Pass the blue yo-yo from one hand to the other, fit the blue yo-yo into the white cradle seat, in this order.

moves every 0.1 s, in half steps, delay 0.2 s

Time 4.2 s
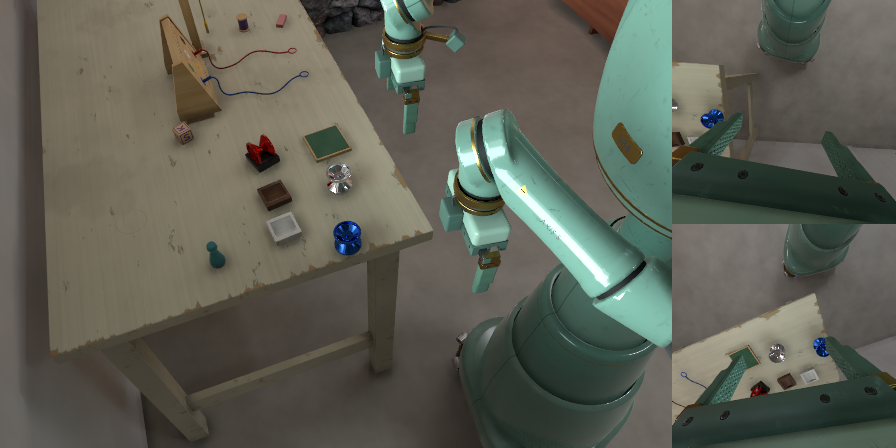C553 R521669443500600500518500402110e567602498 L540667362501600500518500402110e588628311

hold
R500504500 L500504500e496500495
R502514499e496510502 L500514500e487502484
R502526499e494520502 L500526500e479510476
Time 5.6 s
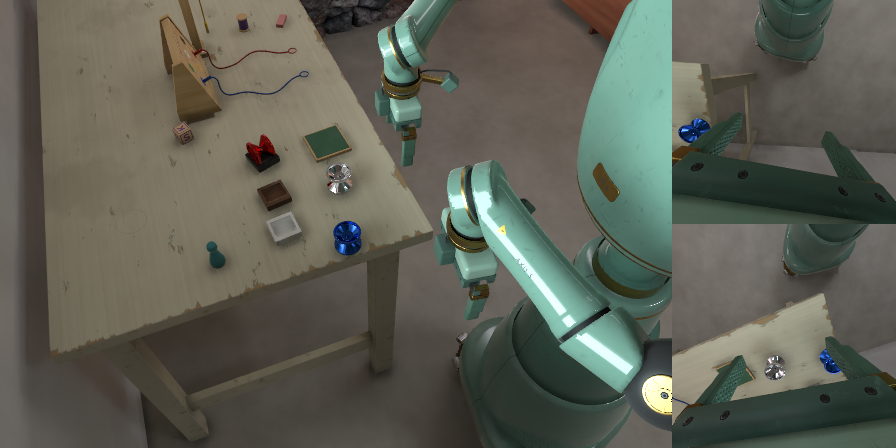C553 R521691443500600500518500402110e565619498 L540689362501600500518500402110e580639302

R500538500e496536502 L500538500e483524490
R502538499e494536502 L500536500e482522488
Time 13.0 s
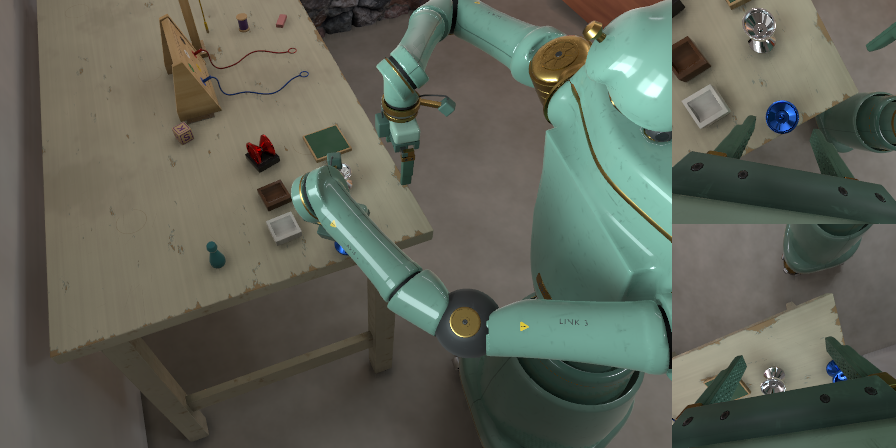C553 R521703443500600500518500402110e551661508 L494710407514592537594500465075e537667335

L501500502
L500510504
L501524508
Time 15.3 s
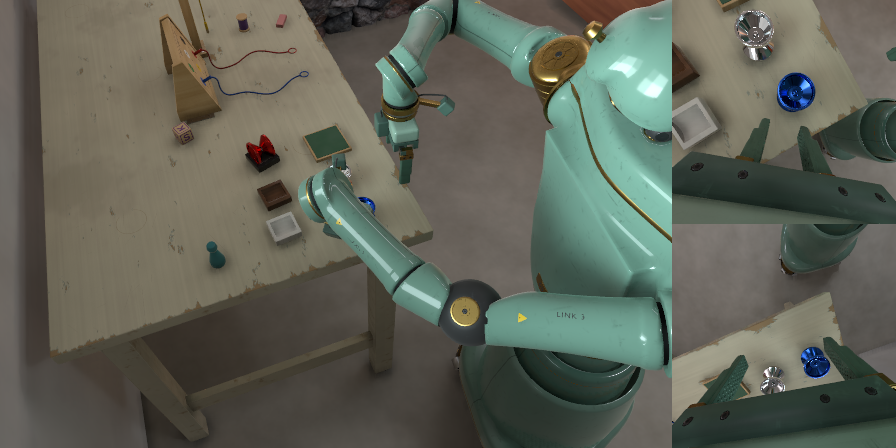C553 R521703442500600498516498401100e551661508 L496716414515591540594500465039e539671340

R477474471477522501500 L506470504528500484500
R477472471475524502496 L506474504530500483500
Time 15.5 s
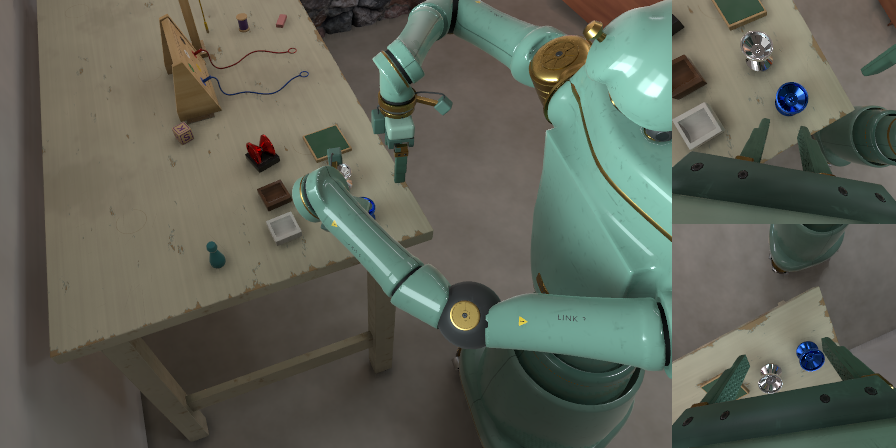C553 R519701440499600491509491401095e551660508 L496711414519586547594498466039e538670339

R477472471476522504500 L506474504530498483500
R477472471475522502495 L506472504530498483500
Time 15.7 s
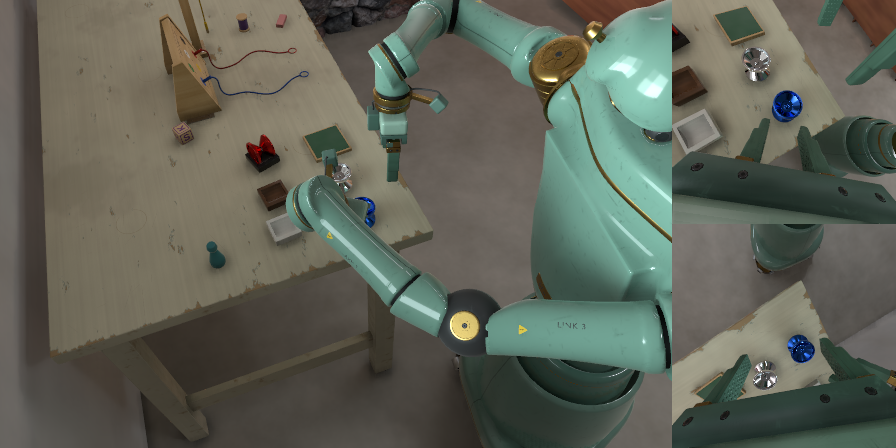C553 R516698436498598482500482402091e551660508 L497707415524579556594496466039e538671337

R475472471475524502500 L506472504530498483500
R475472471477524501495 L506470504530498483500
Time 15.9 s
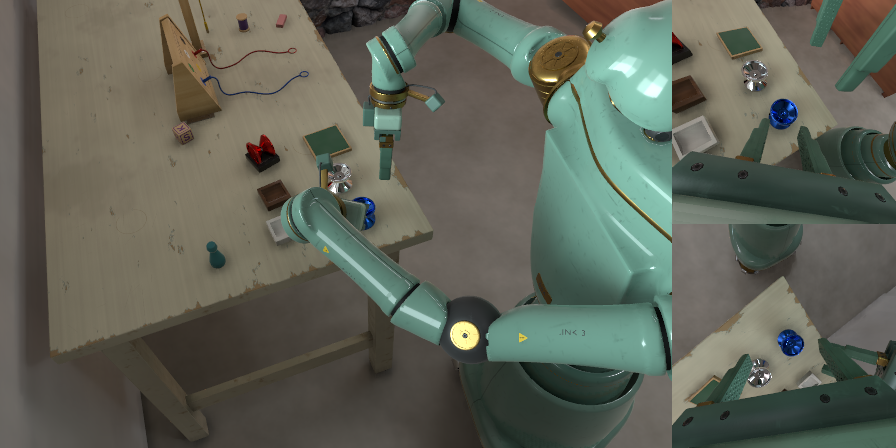C553 R513695433495596473492473404086e552660508 L498704415528570565594493466039e538673335

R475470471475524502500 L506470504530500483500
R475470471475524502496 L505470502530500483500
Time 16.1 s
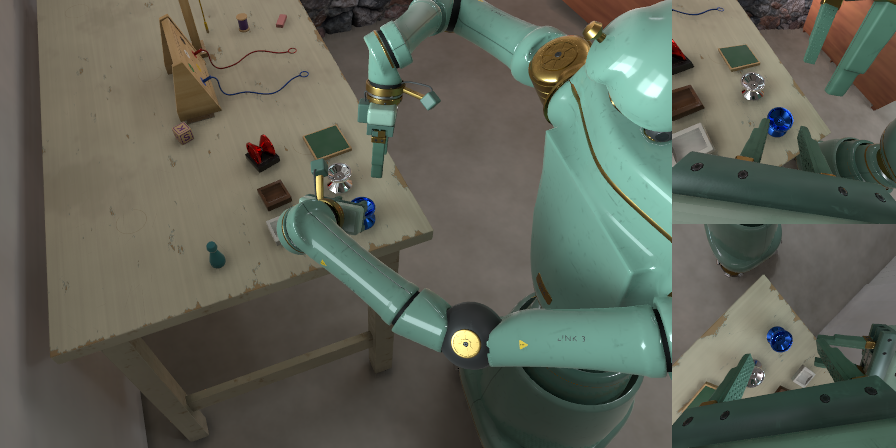C553 R510692430491593465483464408081e552660508 L498701416532561573594491466039e539675334

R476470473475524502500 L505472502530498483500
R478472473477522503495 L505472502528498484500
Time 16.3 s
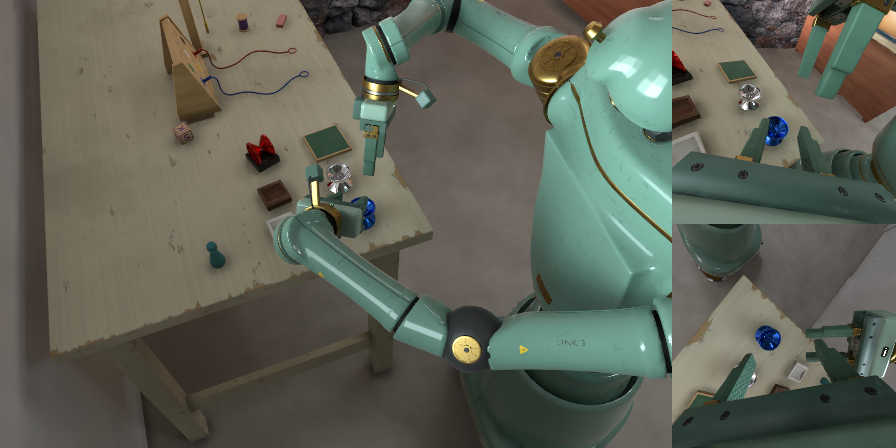C553 R507688427487590458475456414077e552660508 L498698416536550579593489465039e539677333

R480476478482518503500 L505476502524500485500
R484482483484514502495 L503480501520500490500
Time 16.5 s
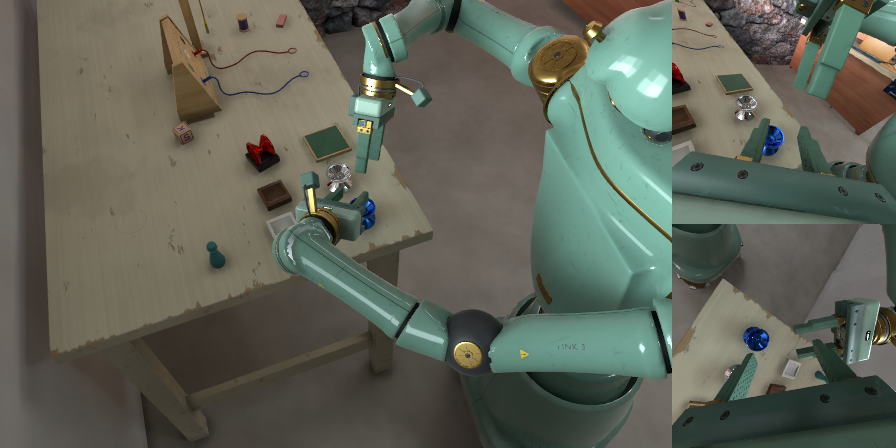C553 R505685424483585451468448421072e552660508 L499695416538539584593487465039e540679333

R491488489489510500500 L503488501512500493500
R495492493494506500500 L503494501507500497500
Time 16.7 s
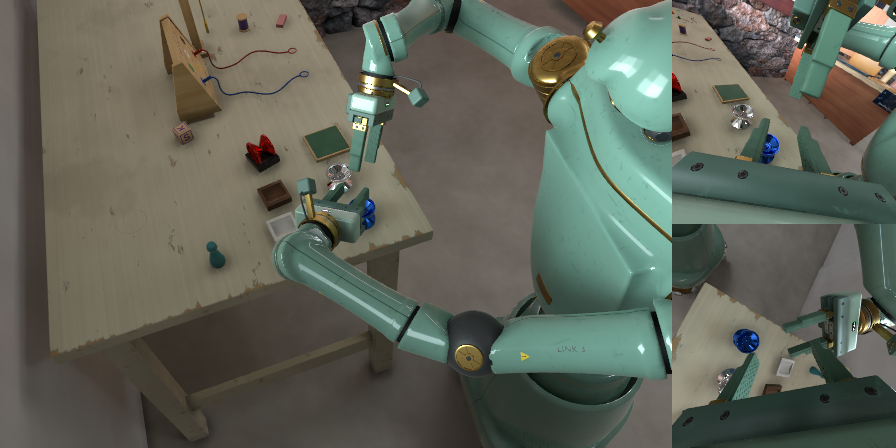C553 R502683422479582447464443426067e552660508 L499693416540529587592485463039e540680333

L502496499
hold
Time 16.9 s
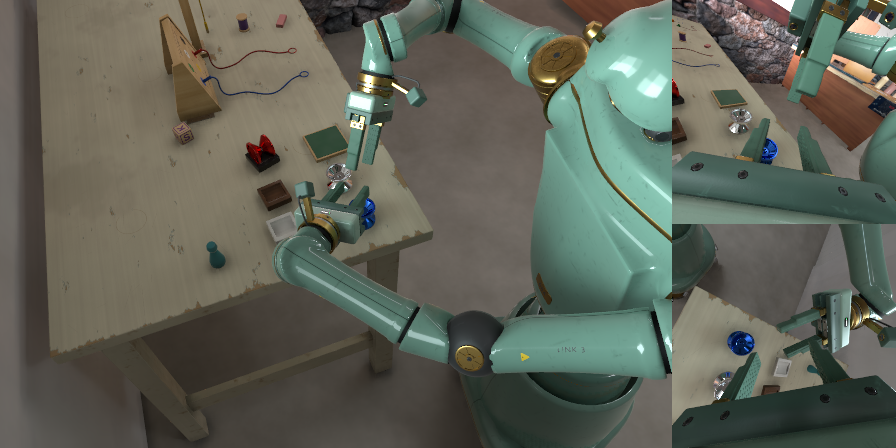C553 R501682421477580445461441430068e552660508 L499692416540525588591484463039e541681333

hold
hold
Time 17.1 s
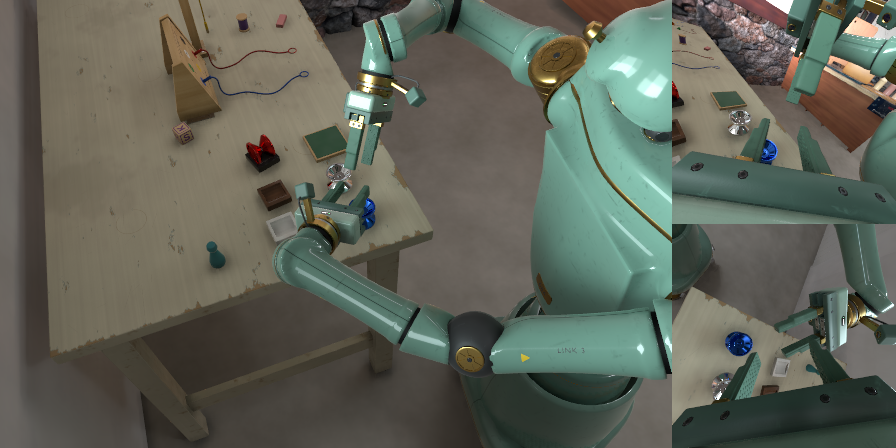C553 R501682420476580444461440430068e552660508 L499691416540524588591485463039e541682333

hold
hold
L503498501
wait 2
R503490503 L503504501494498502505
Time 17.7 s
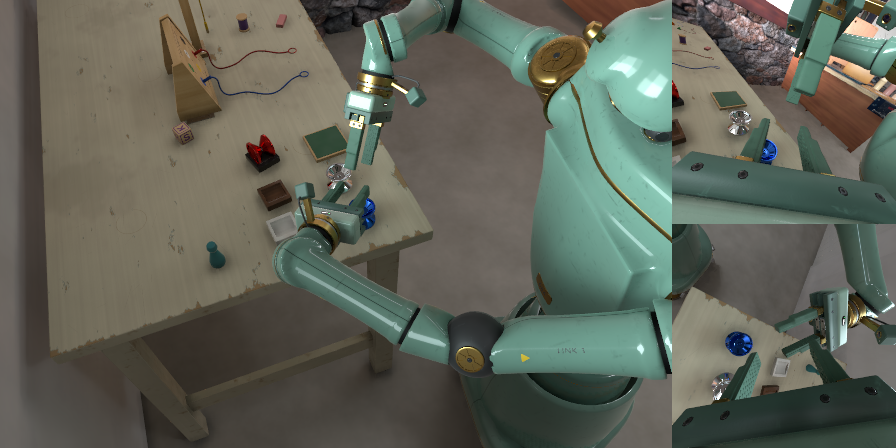C553 R501682420476580444461440430068e552660508 L499691416540524588591485463039e541682333

R507480506498500501500 L503510501489498505511
R509464511497500503500 L503520503482496510500
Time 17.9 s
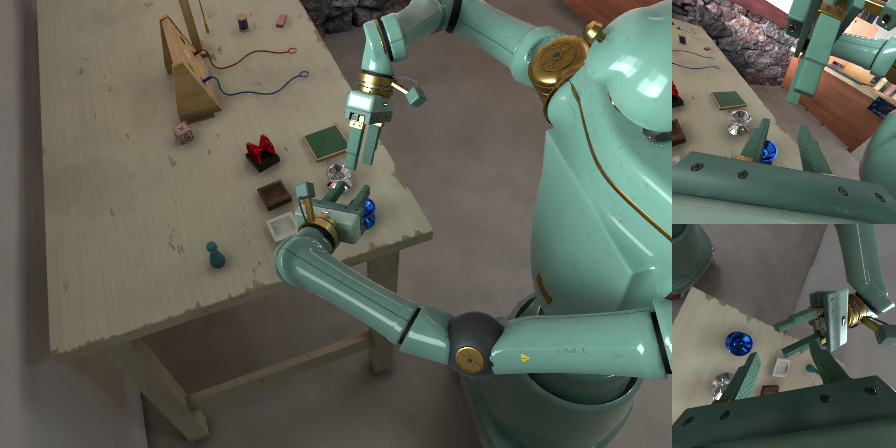C553 R501682420476580444461440430068e552660508 L500691416540524588591485463039e541682333

R511450517495500504500 L503528507474494515505
R515436520493500505500 L505532507470494517500
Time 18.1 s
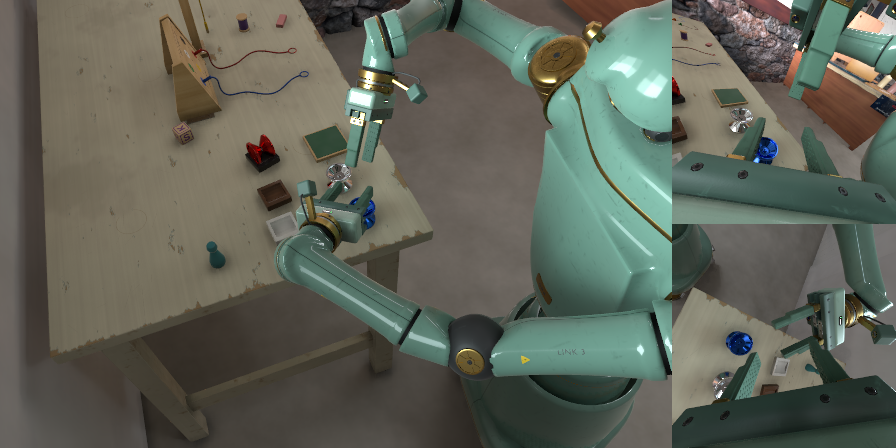C553 R502680421476579444461439431068e553659509 L500692417539528588592485464050e541682332

R516428524493500505500 L505532507468494516505
R516424524493502505500 L505534507466494517500
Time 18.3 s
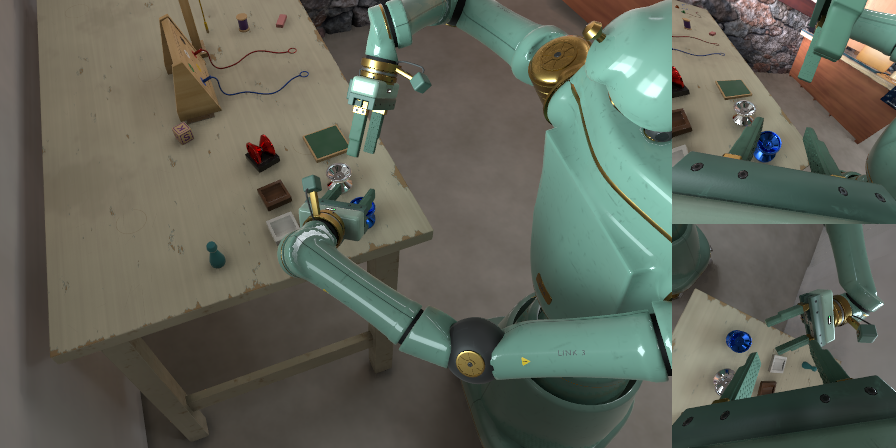C553 R503675423475578443462437432068e555657510 L500696417535539585594487468055e541682331

R516424524493502503500 L503534507468494518505
R516428524493500503500 L502534506468494518500
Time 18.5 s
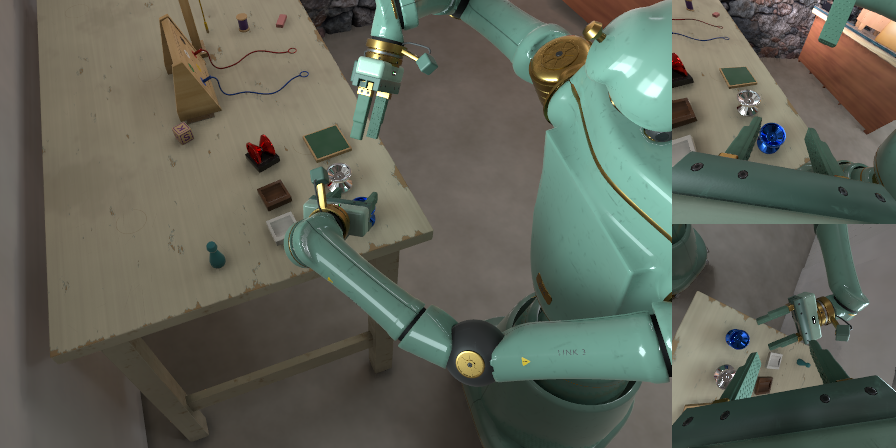C553 R505667425473576441463435433068e558654512 L501699418531551581595489471060e541682330

R514432522493500505500 L503532503468494518505
R511442517495500504500 L503528503472494516500
